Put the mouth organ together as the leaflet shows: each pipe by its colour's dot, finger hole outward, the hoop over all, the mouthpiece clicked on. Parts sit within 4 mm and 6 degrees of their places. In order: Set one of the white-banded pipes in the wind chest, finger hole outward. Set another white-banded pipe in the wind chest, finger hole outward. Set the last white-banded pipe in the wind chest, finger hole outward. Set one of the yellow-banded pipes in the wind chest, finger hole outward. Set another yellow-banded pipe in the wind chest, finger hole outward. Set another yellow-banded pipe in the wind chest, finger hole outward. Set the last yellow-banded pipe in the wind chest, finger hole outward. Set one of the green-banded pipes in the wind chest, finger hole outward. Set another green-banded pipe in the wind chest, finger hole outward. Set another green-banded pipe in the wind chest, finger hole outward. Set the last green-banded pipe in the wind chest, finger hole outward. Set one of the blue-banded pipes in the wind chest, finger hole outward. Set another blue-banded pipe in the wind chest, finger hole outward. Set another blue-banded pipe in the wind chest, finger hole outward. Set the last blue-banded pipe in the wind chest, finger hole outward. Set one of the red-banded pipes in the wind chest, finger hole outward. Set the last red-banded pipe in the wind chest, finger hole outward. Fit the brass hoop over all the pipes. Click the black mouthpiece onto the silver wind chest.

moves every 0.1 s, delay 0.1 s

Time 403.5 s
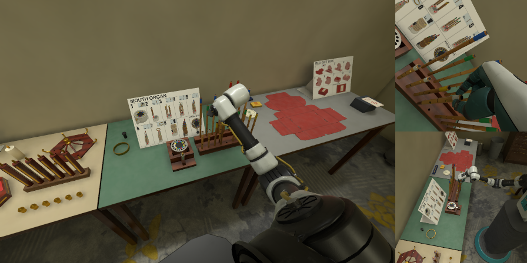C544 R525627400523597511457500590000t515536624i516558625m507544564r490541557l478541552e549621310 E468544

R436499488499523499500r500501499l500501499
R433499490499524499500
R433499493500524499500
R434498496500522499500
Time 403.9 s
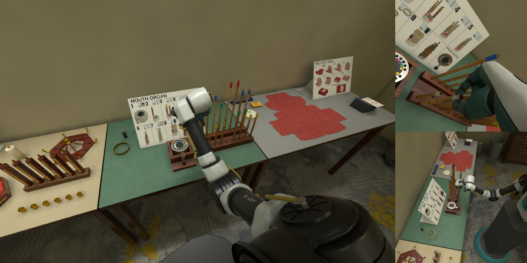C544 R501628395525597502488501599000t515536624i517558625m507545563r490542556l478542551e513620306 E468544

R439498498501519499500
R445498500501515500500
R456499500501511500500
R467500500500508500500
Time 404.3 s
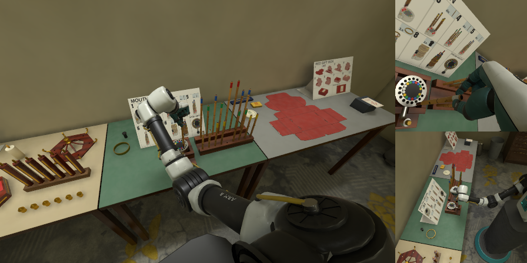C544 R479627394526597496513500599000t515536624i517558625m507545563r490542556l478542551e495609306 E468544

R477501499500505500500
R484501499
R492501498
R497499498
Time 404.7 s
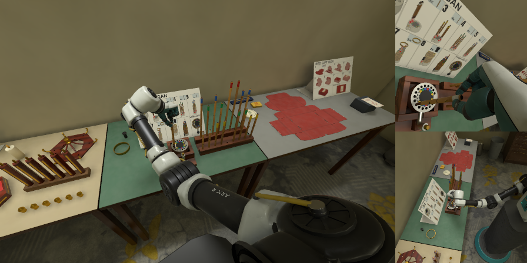C544 R470629395526596495519500598000t515536624i517558625m507545563r490542556l478542551e491605307 E468544

hold
hold
hold
Rt502508497r499501500
hold
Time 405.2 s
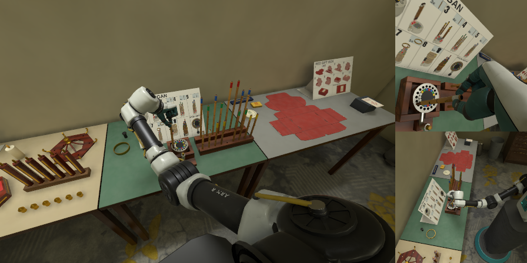C544 R470629394526597495519500598000t515536624i517558625m507545563r490542556l478542551e491605306 E468544

hold
R500500499501502500500
R500501499502504499500
R500502498503505499500
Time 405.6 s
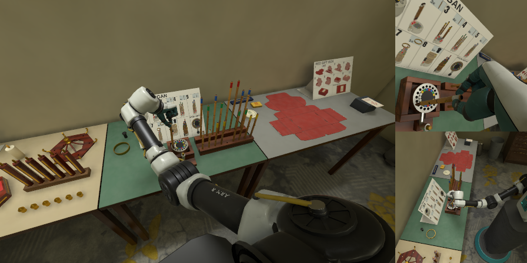C544 R470629395526597495521500598000t516536624i517557625m507545563r489543556l478542551e491605306 E468544

R500501498503505499500
R500502498503505499500
R500501499502505499500
hold
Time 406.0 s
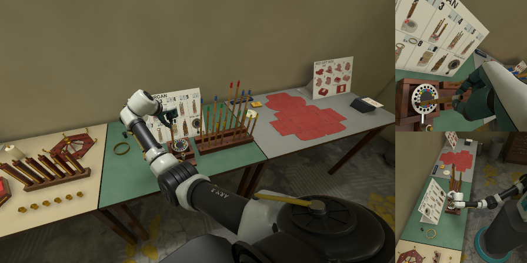C544 R470630395527596497527496596000t516536624i517557625m507545563r489543556l478542551e490605306 E468544

hold
hold
hold
R500498499
R500498500
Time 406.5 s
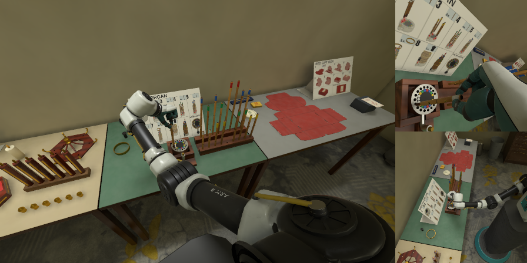C544 R470631395527596497529495596000t516536624i517557625m507545563r489543556l478542551e490605306 E468544

hold
R500499500
hold
hold
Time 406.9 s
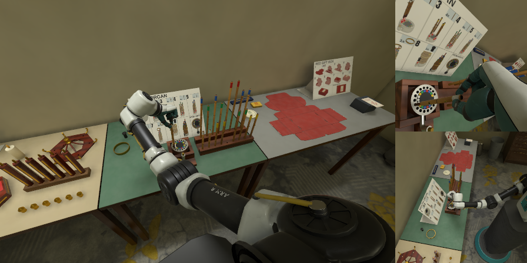C544 R470631395527596497529495596000t516536624i517557625m507545563r489543556l478542551e490604307 E468544

hold
R500499498
R500500498
R500501498t503508498
R500501498
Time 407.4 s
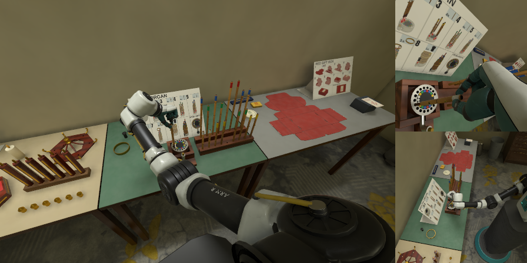C544 R470631395527596497529495596000t516536624i517557625m507545563r489543556l478542551e490605306 E468544

hold
hold
hold
R500506498501498500500
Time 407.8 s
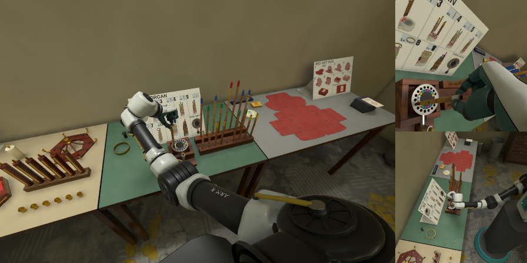C544 R470632395527596497529495596000t517536624i517557625m507545563r489543556l478542551e490605306 E468544

R500514498501497499500
R500519497501496499500
R499517497501496499500
R499510497
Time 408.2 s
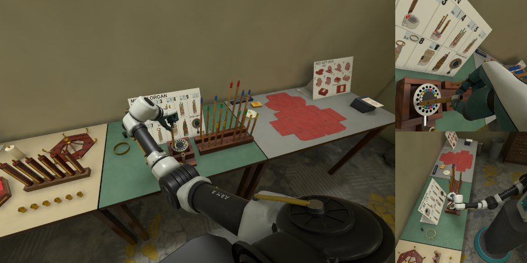C544 R471638395528596499525494597000t517536624i517557625m507545563r489543556l478542551e492608304 E468544

R499503498t500508498
hold
hold
hold
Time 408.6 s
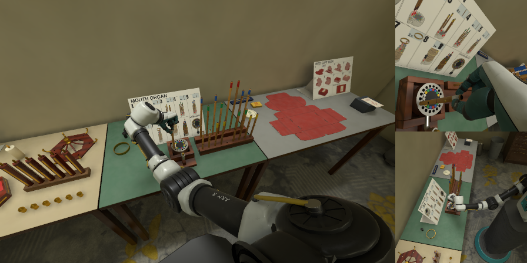C544 R470640395528596499524494597000t516536624i517557625m507545563r489543556l478542551e492609304 E468544

R500499499500498500500
R500499498500496500500
R500499498500495500500
R500499498500496500500t501506498i500493498
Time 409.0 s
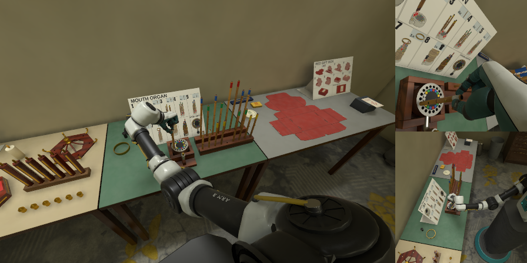C544 R470640395528596500520494598000t516536624i517557625m507545563r489543556l478542551e492610303 E468544

R500499498500497500500t500502499i500498499
Rt500499500i500501500
R500499499t500497500i500503500
Rt500496500i500504500
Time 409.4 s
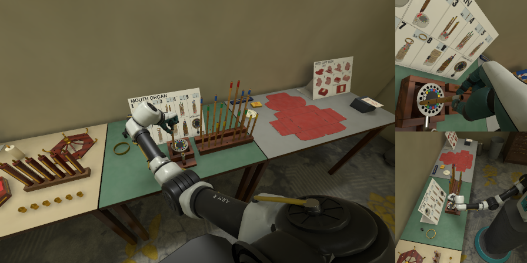C544 R470640395528596501517494598003t516534624i516559625m507545563r489543556l478542551e493611303 E468544

Ri500503500
Rm500500502r500498502l500499501
Ri499501500m500499507r501497504l501498505
R499496498t499498500i499502500m500500505r500499506l500499504
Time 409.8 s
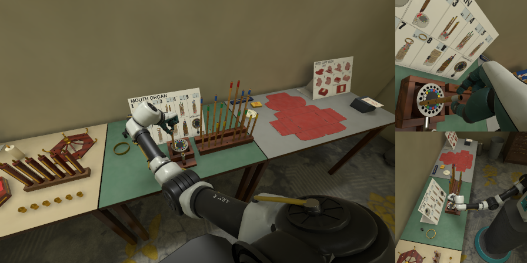C544 R470640395528596501517494598007t516532624i516563625m507544566r490541558l478541553e493611303 E468544

R499486498m500500503r500500504l501498504
R500476499500499500500m499498504r500500502l501498503
R511475500500491500500m499498504r500500502l501499503
R524483502499482501500m500499503r500500502
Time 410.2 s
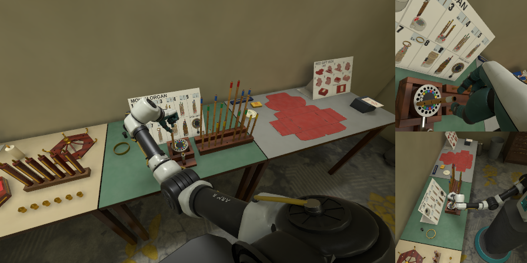C544 R471633395528596502513494599009t515530624i515564626m506542571r490540563l479538557e493610303 E468544

R537494503498475501500m500501502r500500502
R543501504498472501500r500500502l500500501
R545506504499470500500r500500502l500500501
R544506504499470500500m500501501
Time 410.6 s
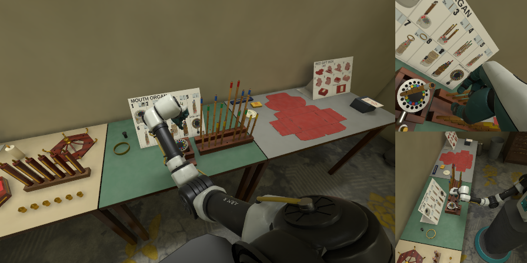C544 R487634397525596510477496597009t515530624i515564626m506543573r490540565l479539559e509620303 E468544

R543505504499470500500
R543505504498470500500
R542505504498470499500
R542505504498471499500
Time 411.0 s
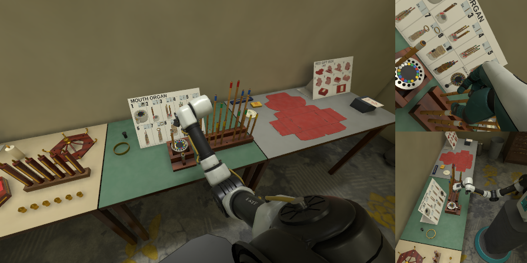C544 R503636400520596517440499580010t515530624i515564626m506544574r490540566l478539559e535624307 E468544

R538505503498474500500
R532505503499479500500
R522509503499486500500
R513512503499492501500
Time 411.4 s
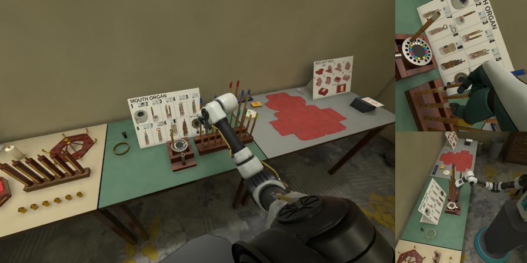C544 R516639402516597521419500559010t515530624i515564626m506544574r490540566l478539559e556620310 E468544

R505509501
R502503500500499500500
hold
hold
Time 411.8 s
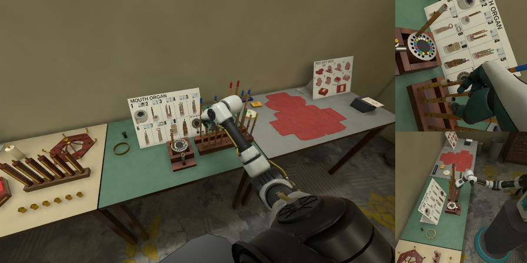C544 R517642402514597521417500556010t515530624i515564626m506544574r490540566l478539559e558619310 E468544

hold
R499505501
R498512503501500500500
R499516504
R500515503t500504500i500495500
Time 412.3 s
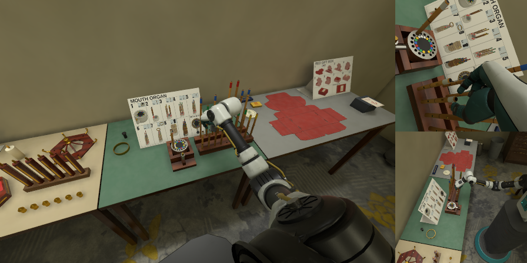C544 R517646404514597521417500556010t515530624i515564626m506544574r490540566l478539559e557620310 E468544

R501509501
Rt500504500i501494500
Rt500504500i501494500
Rt500504500i501494500
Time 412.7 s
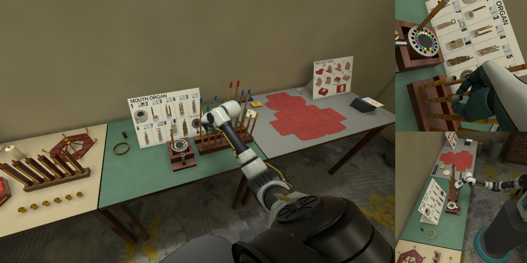C544 R517649404514597521417500556002t515534624i516558626m506544574r490540566l478539559e556620309 E468544

Rt500501500i500498499
Rt501505498i501494497m500500499r500500499
Rt501510496i501491496m500500497r500500497l501500497
R499496499
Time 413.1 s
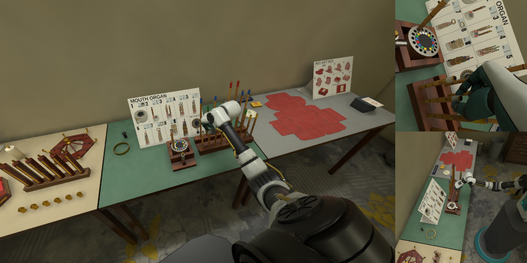C544 R517649404514597522417500556000t515535624i516556625m506544573r490540565l479539558e556620309 E468544

R499485498t501509497m500500497r500500497
R499471498m500500497r500500497l501501497
R500458497500501500500m500500497
R499454495500503500500m500500497r500500497l500501498
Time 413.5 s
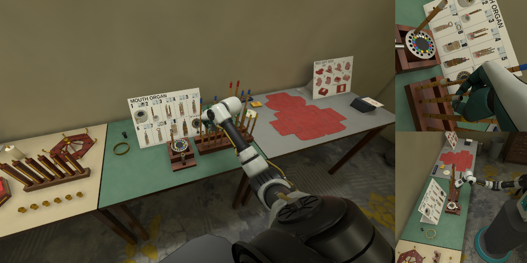C544 R517640404514597522417500556000t515535624i516556625m506544569r490540561l479540555e557618311 E468544

R495460488500508500500m500500497r500501497l500500498
R490469482500513500500
R481483478500517500500m500500497r500501498l500501498
R473491478500520500500
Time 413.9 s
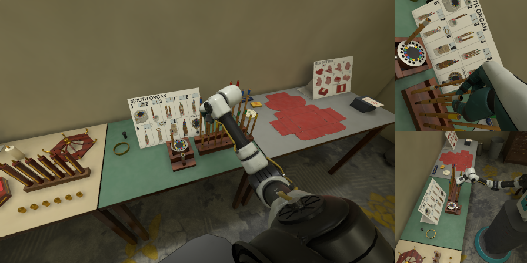C544 R514628398517597519427499568000t515535624i516556625m507544566r490541558l479540552e553620311 E468544

R464497477499524500500
R459498476499529499500m500501498r500501499l500501499
R459498485500531499500
R464498498500531499500
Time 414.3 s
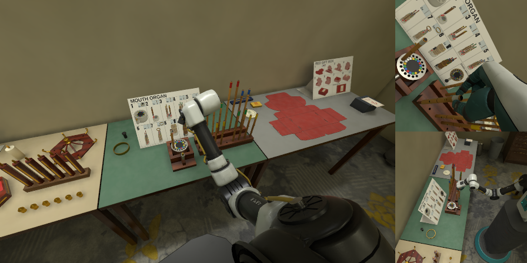C544 R500627390522597511456500590001t515535624i516556625m507545563r490542557l478542551e525625304 E468544

R472498512500531499500r499501499
R479499522500531499500
R482499526500531499500
R480498525500531499500
